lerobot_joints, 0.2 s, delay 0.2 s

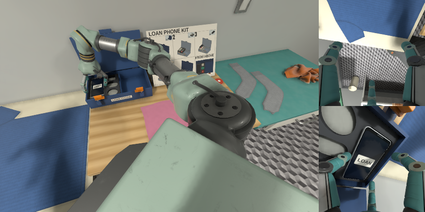R joints 77 37 -68 65 -132 102 122, 648 -282 81, 15 19 -97, 62 75 24, 104, tips 0 -62 146, 51 30 146, -51 29 146. L joints 126 48 -110 78 -114 128 -108, 519 366 323, 0 0 -100, 0 -100 0, 142, tips 0 82 147, 71 -41 147, -71 -41 147. Torso joints 380. Base. Head -56 52. Camera 69 -62 547, 34 -51 -79, -83 -56 0
{"right_j1.pos": 76.7, "right_j2.pos": 37.0, "right_j3.pos": -68.1, "right_j4.pos": 64.6, "right_j5.pos": -131.5, "right_j6.pos": 102.3, "right_j7.pos": 122.2, "right_grip.pos": 73, "right_thumb_x.pos": 0.0, "right_thumb_y.pos": -61.7, "right_thumb_z.pos": 146.1, "right_index_x.pos": 51.5, "right_index_y.pos": 29.7, "right_index_z.pos": 146.1, "right_middle_x.pos": -50.8, "right_middle_y.pos": 29.2, "right_middle_z.pos": 146.5, "left_j1.pos": 125.8, "left_j2.pos": 47.7, "left_j3.pos": -109.8, "left_j4.pos": 77.7, "left_j5.pos": -114.3, "left_j6.pos": 127.9, "left_j7.pos": -107.5, "left_grip.pos": 100, "left_thumb_x.pos": 0.0, "left_thumb_y.pos": 82.0, "left_thumb_z.pos": 146.6, "left_index_x.pos": 71.1, "left_index_y.pos": -41.0, "left_index_z.pos": 146.5, "left_middle_x.pos": -71.1, "left_middle_y.pos": -41.0, "left_middle_z.pos": 146.5, "t1.pos": 380.4, "forward.pos": 0.0, "left.pos": 0.0, "turn_left.pos": 0.0, "pan.pos": -55.9, "tilt.pos": 52.3}

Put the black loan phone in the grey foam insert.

{"right_j1.pos": 76.9, "right_j2.pos": 35.9, "right_j3.pos": -68.2, "right_j4.pos": 63.4, "right_j5.pos": -131.6, "right_j6.pos": 102.1, "right_j7.pos": 122.1, "right_grip.pos": 64, "right_thumb_x.pos": 0.0, "right_thumb_y.pos": -56.1, "right_thumb_z.pos": 147.1, "right_index_x.pos": 51.9, "right_index_y.pos": 29.9, "right_index_z.pos": 146.0, "right_middle_x.pos": -52.0, "right_middle_y.pos": 30.1, "right_middle_z.pos": 146.4, "left_j1.pos": 125.7, "left_j2.pos": 47.7, "left_j3.pos": -109.8, "left_j4.pos": 77.6, "left_j5.pos": -114.3, "left_j6.pos": 127.9, "left_j7.pos": -107.6, "left_grip.pos": 100, "left_thumb_x.pos": 0.0, "left_thumb_y.pos": 82.0, "left_thumb_z.pos": 146.6, "left_index_x.pos": 71.1, "left_index_y.pos": -41.0, "left_index_z.pos": 146.5, "left_middle_x.pos": -71.1, "left_middle_y.pos": -41.0, "left_middle_z.pos": 146.5, "t1.pos": 380.4, "forward.pos": 0.1, "left.pos": 0.1, "turn_left.pos": 0.0, "pan.pos": -55.9, "tilt.pos": 52.3}
